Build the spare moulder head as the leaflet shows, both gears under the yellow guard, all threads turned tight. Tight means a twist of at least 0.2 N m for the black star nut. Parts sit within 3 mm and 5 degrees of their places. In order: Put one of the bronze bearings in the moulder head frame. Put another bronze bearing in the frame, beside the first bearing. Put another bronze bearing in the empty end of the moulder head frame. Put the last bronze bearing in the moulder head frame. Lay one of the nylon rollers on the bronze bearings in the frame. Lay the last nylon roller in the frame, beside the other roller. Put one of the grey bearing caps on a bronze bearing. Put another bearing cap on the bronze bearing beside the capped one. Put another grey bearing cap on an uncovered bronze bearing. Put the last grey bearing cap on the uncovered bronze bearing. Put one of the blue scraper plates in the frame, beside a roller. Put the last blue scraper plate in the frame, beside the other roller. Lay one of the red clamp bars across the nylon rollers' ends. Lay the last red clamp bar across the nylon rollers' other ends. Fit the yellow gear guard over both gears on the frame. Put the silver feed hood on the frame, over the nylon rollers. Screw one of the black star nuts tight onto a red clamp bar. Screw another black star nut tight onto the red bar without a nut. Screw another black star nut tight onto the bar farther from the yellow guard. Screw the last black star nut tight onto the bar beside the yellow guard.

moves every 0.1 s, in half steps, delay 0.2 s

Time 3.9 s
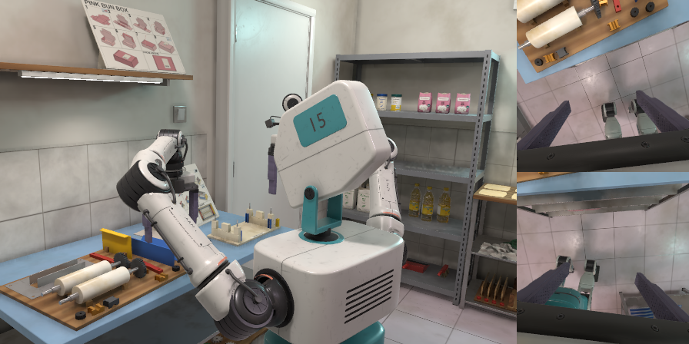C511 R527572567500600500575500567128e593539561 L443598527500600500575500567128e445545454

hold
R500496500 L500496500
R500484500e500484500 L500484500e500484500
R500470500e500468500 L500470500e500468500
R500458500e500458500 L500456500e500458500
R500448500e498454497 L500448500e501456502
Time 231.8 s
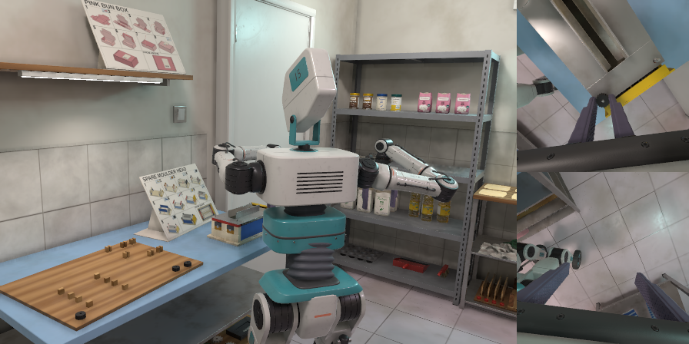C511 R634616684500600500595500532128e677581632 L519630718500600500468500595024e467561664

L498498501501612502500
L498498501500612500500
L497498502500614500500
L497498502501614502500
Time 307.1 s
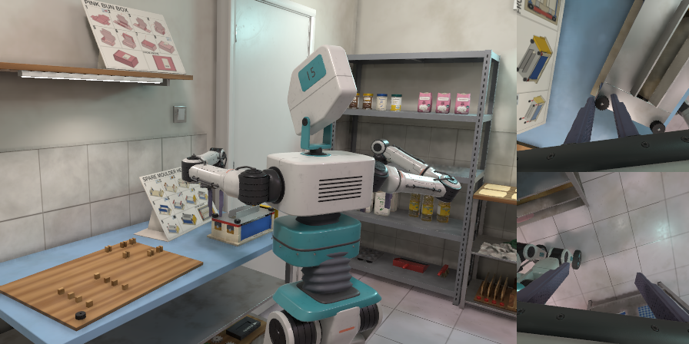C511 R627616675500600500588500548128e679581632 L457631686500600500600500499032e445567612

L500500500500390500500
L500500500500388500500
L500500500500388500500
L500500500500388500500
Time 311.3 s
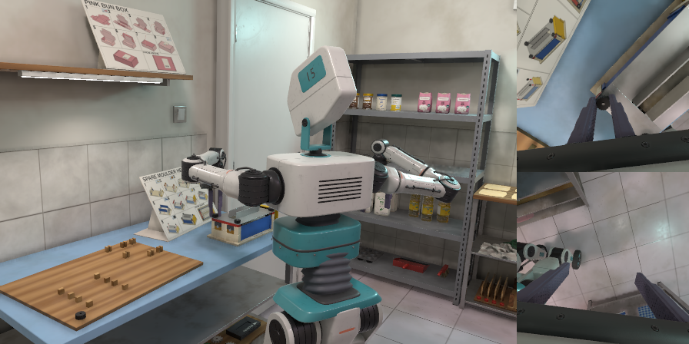C511 R627616675500600500588500548128e679582632 L457631686500600500598500518026e445566612

hold
hold
L502500499500502500510
L502500499500502500506
hold
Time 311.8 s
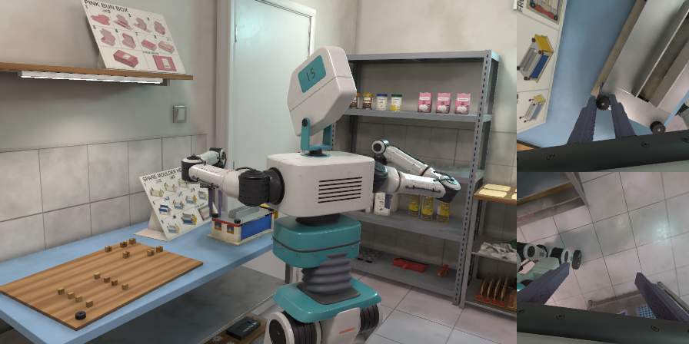C511 R627616675500600500588500548128e679582632 L457631686500600500600500498026e445566612

L500500500500502500500
L498500501500476500500
L498500501500432500500
L500500500500400500500
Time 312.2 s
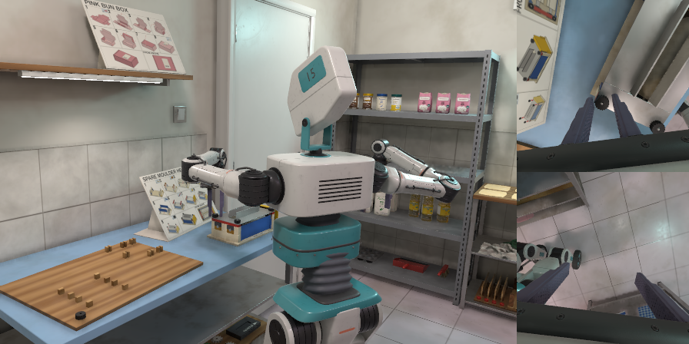C511 R627616675500600500588500548128e679582632 L457631686500600500600500504032e445566612

L500500500500390500500
L500500500500388500500
L500500500500388500500
L500500500500388500500
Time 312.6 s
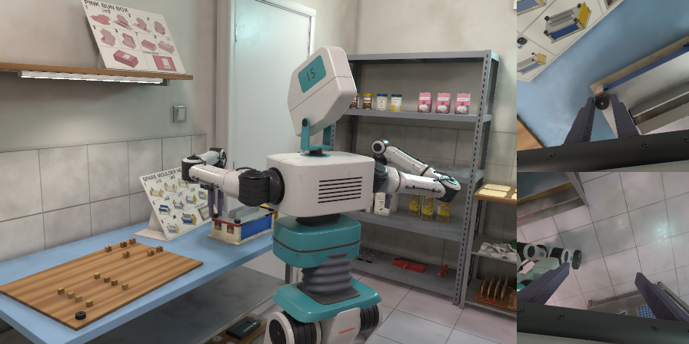C511 R627616675500600500588500548128e679582632 L457631686500600500568500574032e445566612

L500500500500388500500
L500500500500388500500
L500500500500390500500
L500500500502390499500
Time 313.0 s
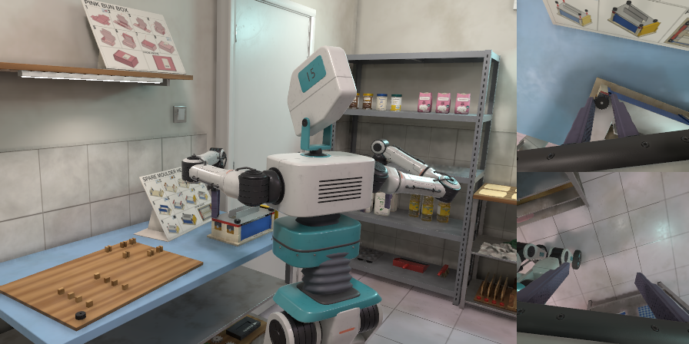C511 R627616675500600500588500548128e679582632 L457631686500600500501500600032e446566612

L500500500502388499500
L499500498500412500500
L500500500500458500500
L500500500500490500500
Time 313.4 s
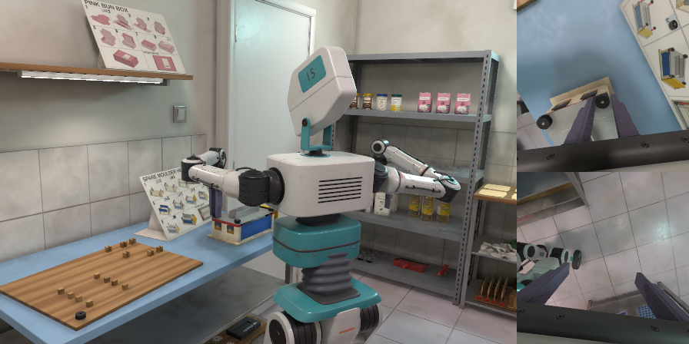C511 R627616675500600500588500548128e679582632 L457631686500600500428500569032e445567612

hold
hold
L500500500500500500481
hold
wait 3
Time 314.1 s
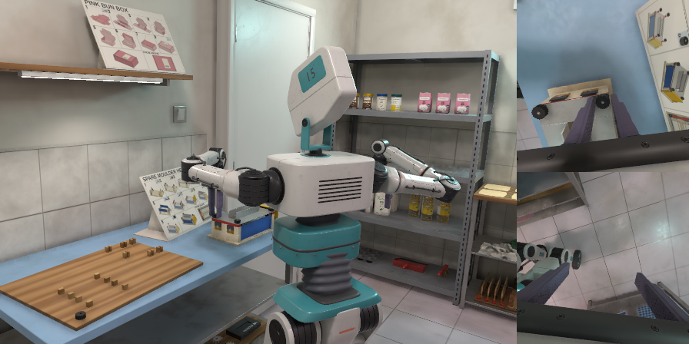C511 R627616675500600500588500548128e679582632 L457631686500600500421500561031e445567612

hold
L500500500500526500500
L500500500500570500500
L500500500500602500500
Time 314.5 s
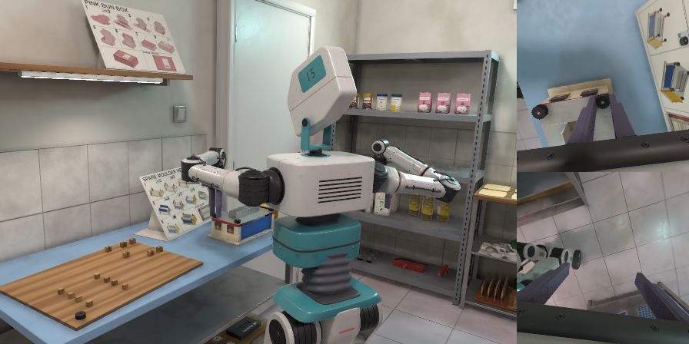C511 R627616675500600500588500548128e679582632 L457631686500600500425500566026e445567612

L500500500500612500500
L498500501500588500500
L498500501500544500500
hold
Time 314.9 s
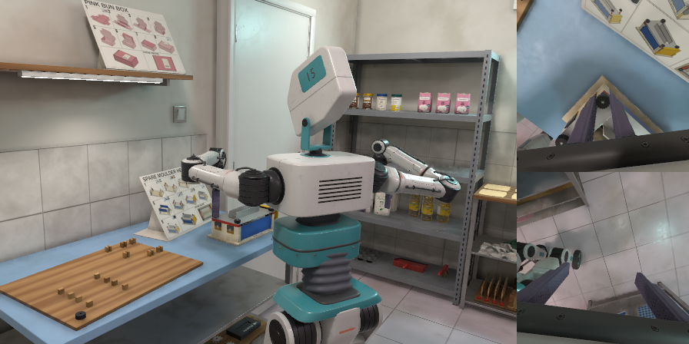C511 R627616675500600500588500548128e679582632 L457631686500600500481500598026e445567612

hold
L501500502501504502510
hold
hold
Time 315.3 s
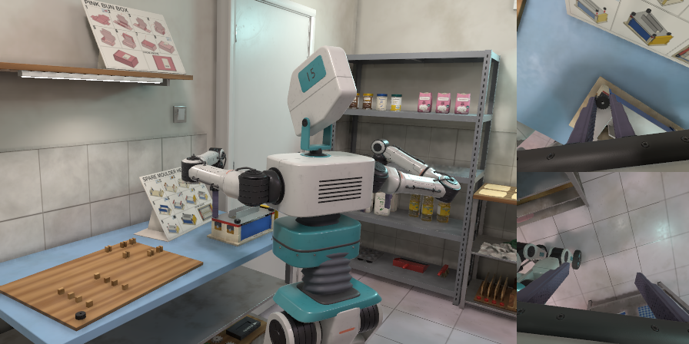C511 R627616675500600500588500548128e679582632 L457631686500600500491500600025e445567612

hold
hold
hold
L499502498
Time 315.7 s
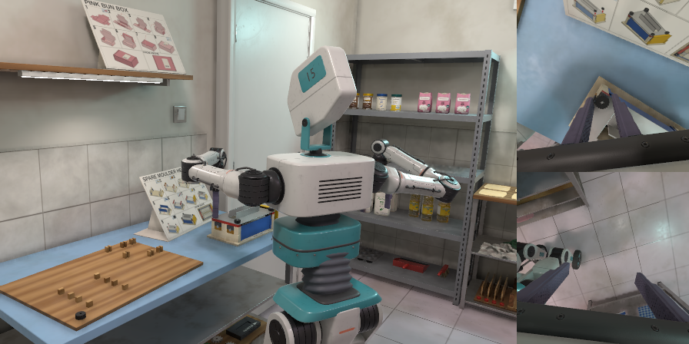C511 R627616675500600500588500548128e679582632 L457631686500600500493500600035e445567612

L498506501
L500504500e500494500
L499478498
L497448492500498500500
L488440474500494500500
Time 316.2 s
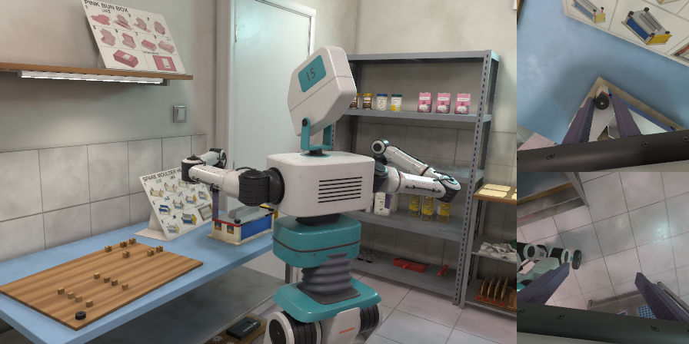C511 R627616675500600500588500548128e679581632 L457632686500600500493500600035e445566612

L479450456500492500500
L469474433499488498500
L463496415499482498500
L458510406499478498500
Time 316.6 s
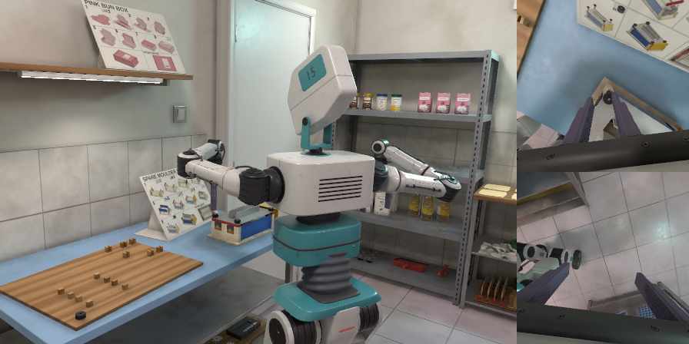C511 R627616675500600500588500548128e679581631 L455621681499600500489499599035e441561607

L455514401499478498500
L453516400500476500500
L456516400498474501500
L458516399497474500500
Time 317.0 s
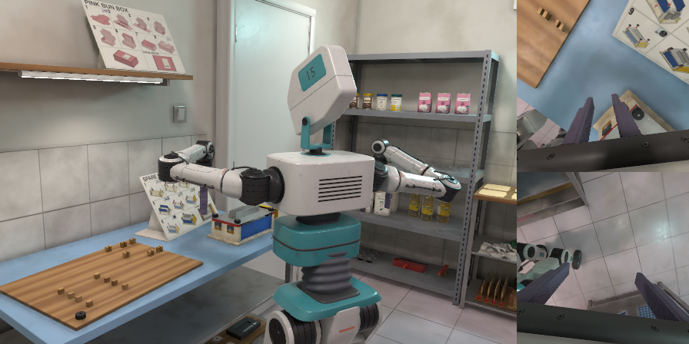C511 R627616675500600500588500548128e679581631 L446622661500600501475499597035e428562588

L456516400499474498500
L455516398499472498500
L458516399497470500500
L459516400497470500500
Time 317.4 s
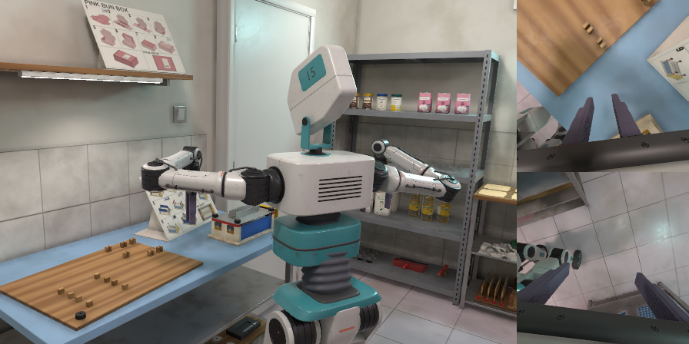C511 R627616675500600500588500548128e679581631 L435626637500600501454499589035e421565559

L458516399499470498500
L458514399499468498500
L459514398497468500500
L459514398498468501500
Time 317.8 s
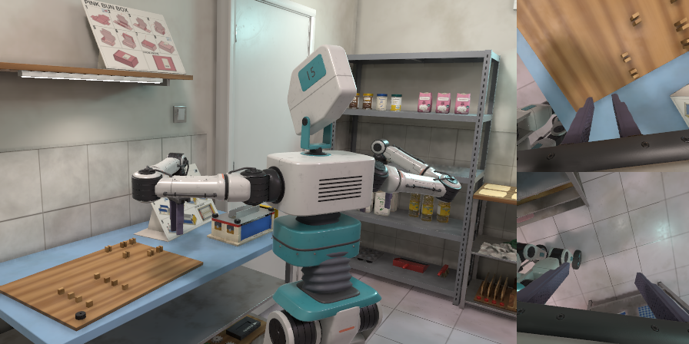C511 R627616675500600500588500548128e679581631 L427629617500600501437499578035e422567542

L458516399500468500500
L458516399500466500500
L458516399497466500500e544504423
L459514400498468501500e546506432
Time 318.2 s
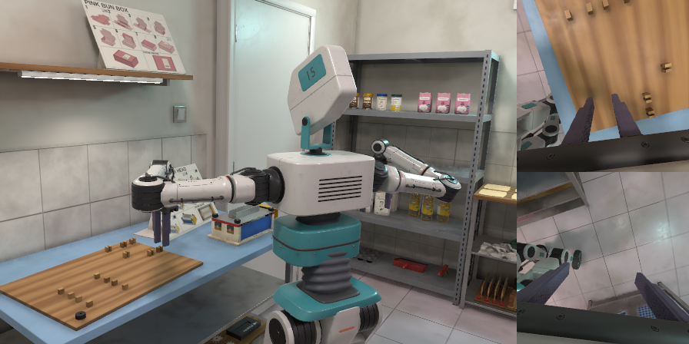C511 R627616675500600500588500548128e679581631 L417632592500600501418500557035e432567516

Re498502501 L459514400498468501500e550506437
L458514399500468500500e551502441
L458516399500468500500e546500452
L458516399497468500500e544498459
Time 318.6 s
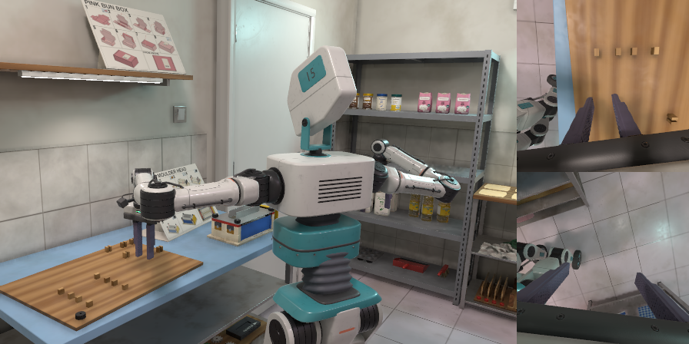C511 R627616675500600500588500548128e679582632 L409635573500600500408500538035e440568505

L458514399498468501500e539498465
L459514398498470501500e535500470
L459516398500470500500e529500475
L459516398500472500500e524500482
